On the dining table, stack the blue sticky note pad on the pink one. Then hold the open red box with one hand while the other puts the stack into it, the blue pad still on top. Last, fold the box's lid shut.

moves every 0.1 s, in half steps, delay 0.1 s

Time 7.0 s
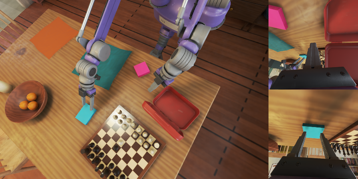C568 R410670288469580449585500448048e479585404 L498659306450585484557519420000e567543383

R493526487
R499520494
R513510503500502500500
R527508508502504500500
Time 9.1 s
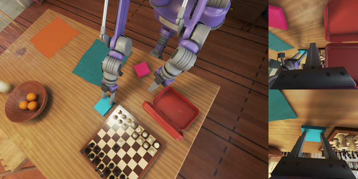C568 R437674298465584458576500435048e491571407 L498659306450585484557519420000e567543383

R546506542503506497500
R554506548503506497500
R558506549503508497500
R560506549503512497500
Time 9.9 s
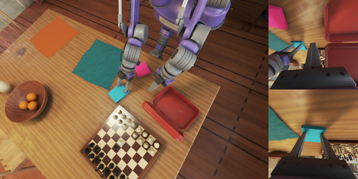C568 R458674316462585465567500426048e500559414 L498659306450585484557519420000e567543383

R545506532503514497500
R537506524501510498500
R525504518501506498500
R513494511501498498500
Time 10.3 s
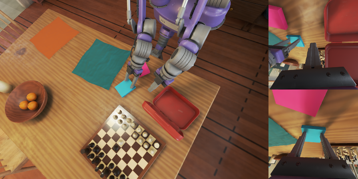C568 R468674323459586469560500420048e504556416 L498659306450585484557519420000e567543383

R501482506504490499508
R493482504504478499500
R489490505506470499500
R488498503506466499500
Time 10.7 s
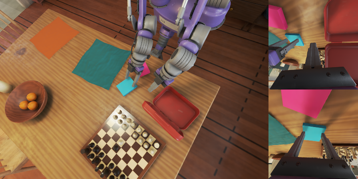C568 R469672324461587469564501423056e504553419 L498659306450585484557519420000e567543383

R488500503506464499500
R489502505506462499500
R489502505506464499500
R489502505506464500500
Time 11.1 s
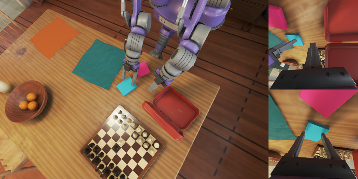C568 R466671325472589464583503445056e501552422 L498659306450585484557519420000e567543383

R491502504506464500500
R489502505506464499500
R489502507506464499500
R489502507506464499500
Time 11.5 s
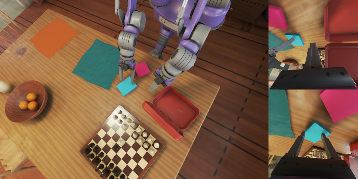C568 R464672326483591462595505468056e499552423 L498659306450585484557519420000e567543383

R491502504508464498500
R491502504508464500500
R489504507506464500500 L496502501
R489502507506464499500 L480510501
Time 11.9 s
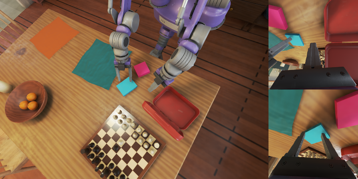C568 R462672328493593463600505495056e496553424 L498659306450585484557519420000e567543383

R489502507506464499500 L463520501
R489502507506464499500 L451526502
R489502507506464499500 L449528503
R488502509506464499500 L447526503
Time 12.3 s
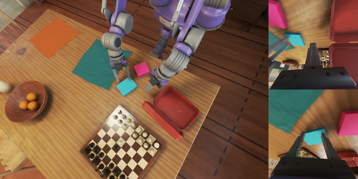C568 R460672329504594467598504521056e493554423 L491662306450585484557519420000e563545380

R488502509506464500500 L447526503
R487502507506466500500 L447528503
R489502507506468499500 L447528503
R491502506504474499500 L451524502
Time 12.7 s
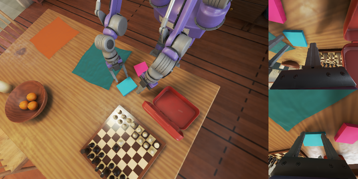C568 R457673331512596473589502546056e490557421 L480668307450585484558519420000e557550375

R493502506504482499500 L461520502
R497500503502490500500 L478512502
L492504500
hold
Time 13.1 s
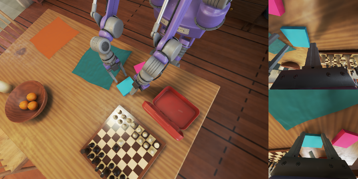C568 R456673332516596478581500559056e488559420 L471672307450585484557519420000e552554373

hold
R500512498 L500512502
R501522496 L499522502
R503522495 L495522505
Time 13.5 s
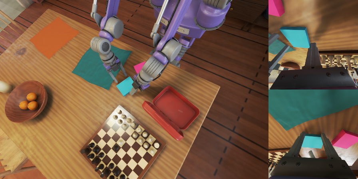C568 R456675332516596477581500559056e488559420 L471674307450585484557519420000e551554372

R505516495 L496516507
R506508492 L494508510
R506502490 L494502508
R504498493 L495498505
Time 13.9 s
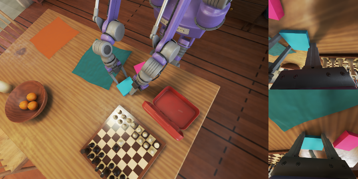C568 R457677330516596477581500559056e487561418 L470677309450585484557519420000e550556371

R503494495 L497492505
R505480497 L497478505
R506466499 L498466507
R514462505500502500500 L505464513
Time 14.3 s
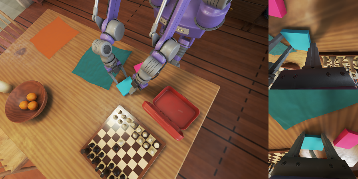C568 R457675330516596478581500559056e488561418 L470674309450585483558518420000e550555373

R524468514500504500500 L514468521502506501500
R538480529498508499500 L524480531502510501500
R550492541498512499500 L534490543500512502500
R555498546498514499500 L540498550500514500500
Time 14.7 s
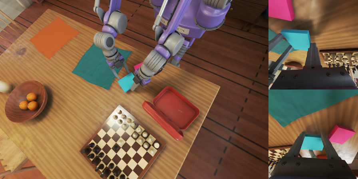C568 R461669334515596478583500556056e491555423 L473668312450585485555519419000e554550377

R558498547500514498500 L540500552502516500500
R558498549500514498500 L540500552502516501500
R558500547500514500500 L542500551502514501500
R557500545498512500500 L540500550502514500500
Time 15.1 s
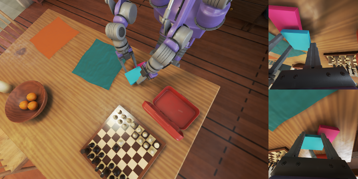C568 R473669346512596476589500546056e497548431 L483668323448585491545518413000e559546381

R552500540498512499500 L537498546502514500500
R539500533500510498500 L528500538502512501500
R530500521500506498500 L520500528502508501500
R517500510 L511500518
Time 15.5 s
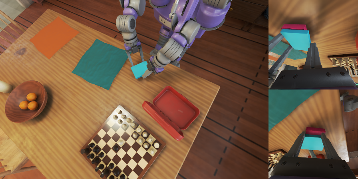C568 R482669354510596475592500539056e502543438 L490668331448585495538518409000e563543384

hold
hold
hold
hold
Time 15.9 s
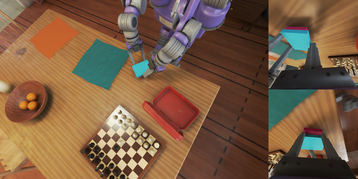C568 R483669355510596475592500538056e503542439 L491668332448585495538518409000e564543385

R503506495 L499506502
R502514493 L499514502
R502514493 L499514502
R503510495 L499510502
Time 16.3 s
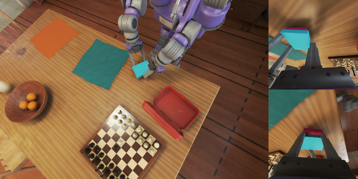C568 R483670355510596475592500538056e502543438 L491670332448585495538518409000e563543384

R500504502 L502506500
R500502506498500499524 L504498493
R498502507493500498500 L512482482502498500500
R496502507489500497500 L522464472500494500500
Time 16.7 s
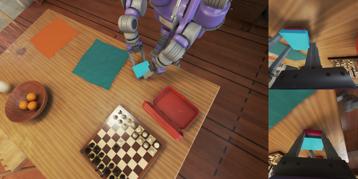C568 R483672356511596474592500538058e502543437 L492670330448585496538519409000e562544383

R496502509484502494500 L536452456498490499500
R498502509482500492500 L551448441498488499536
R496502509479500491500 L563462430498486499500
R496502507482500492500 L570480426498486499500
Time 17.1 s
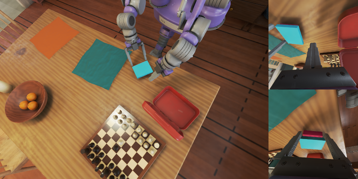C568 R483672357515592463592500538080e501543439 L501660320449585491544518412000e569541388

R497502505486500493500 L574494425498486499500
R499502504491500496500 L571500430498488499500
L544502456
R500500500498500499500
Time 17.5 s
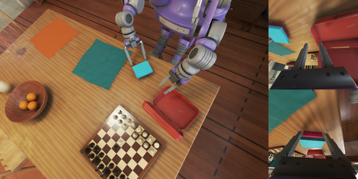C568 R482673359519587454593500538080e499543439 L515659305450586486552516416036e572541386

R498500500 L500500500500498500500
R498500500500500500500
hold
R502502500 L503500497
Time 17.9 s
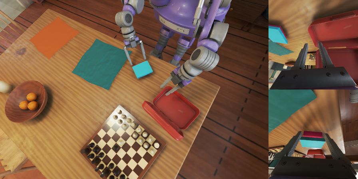C568 R482673359519586454593500538080e499543439 L516659305450586485553516417036e572541385

R501508498 L518502481500498498500
R501514496 L538502461498494499500
R500516494 L559502441498490499500
R502514493 L573502430498488499500
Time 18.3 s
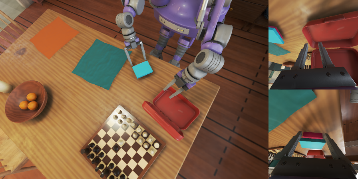C568 R482675358519587454593500538080e498544437 L521659299452586483555515418036e572541383

R502510493 L580502424498486499500
R502506493 L579502422498486499500
R502504493 L579502422498486499500
R502502493 L577506422498486499500
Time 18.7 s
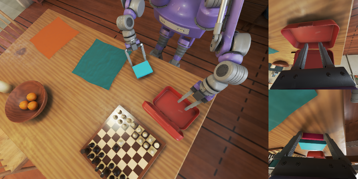C568 R483677357519587454593500538080e497546435 L538660283454586477563514424036e575544376

R502500493 L563516432498488499500
R504500493 L544528445500492498500
R504502493 L518540464500496498500
R502502493 L497548480
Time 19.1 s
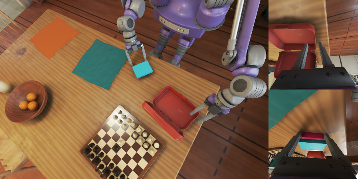C568 R483677355519587454593500538080e497546434 L549663271456586473568513428036e577549367

R502500493 L485546491
R502500493 L488538495
L493522498
L498508499
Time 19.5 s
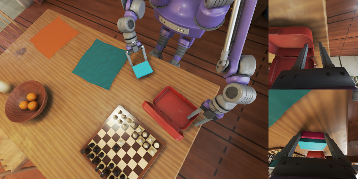C568 R484677354519587454593500538080e497547433 L548673268457586473569512429036e577554360

hold
R500500500500500500460 L500500500500500500464
R500500500500500500460
R500500500500500500460
R500500500500500500460
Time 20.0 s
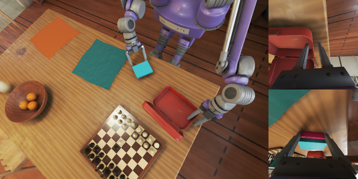C568 R484677354519587454593500538076e497547433 L548673268457586473569512429023e576555359

R500500500500500500490
R500500500500500500490
R500500500500500500490
hold
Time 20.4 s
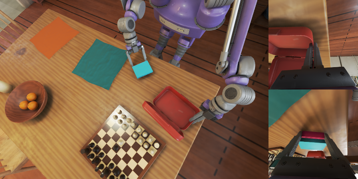C568 R484677354519587454593500538076e497547433 L548673268456586473569513429002e576555359

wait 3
R500480500
R501460498
R509446487500498500500
R516444475498494500500
